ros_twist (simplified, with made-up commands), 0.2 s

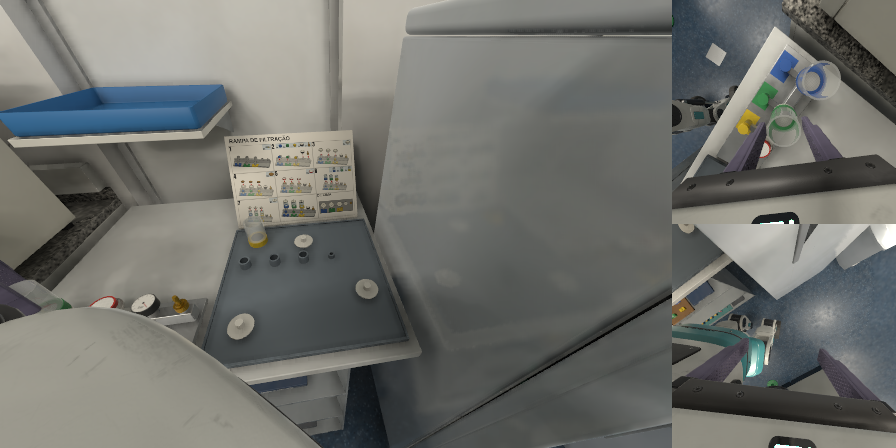R 161 -243 1179, 0 0 -100, 0 -100 0, 128. L 38 644 1010, 0 0 -100, 11 99 0, 65. Base. Head 31 40. Camera 142 44 1373, 65 40 -64, 52 -85 0

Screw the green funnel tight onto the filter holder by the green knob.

right_twist: {linear: {x: 0.000, y: 0.000, z: 0.000}, angular: {x: 0.00, y: 0.00, z: 0.00}}
right_gripper: {position: 0.128}
left_twist: {linear: {x: 0.000, y: 0.000, z: 0.000}, angular: {x: 0.00, y: 0.01, z: 1.98}}
left_gripper: {position: 0.065}
cmd_vel: {linear: {x: 0.000, y: 0.000}, angular: {z: 0.00}}
head: {pan: 0.00, tilt: 0.00}
